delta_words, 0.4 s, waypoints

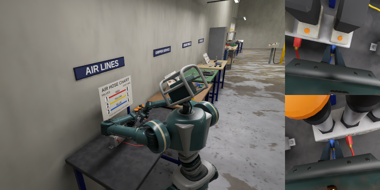R -56 804 1351, -39 89 25, 53 0 85, 15. L -184 804 1153, -35 91 23, 54 -1 84, 15. Base. Camera 1726, -2 36 93, 100 5 0

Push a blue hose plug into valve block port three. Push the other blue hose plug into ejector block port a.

R right 2 up 1 near 1 tipaway 0 open 23 L right 2 near 2 tipaway 0 open 23 B499500500
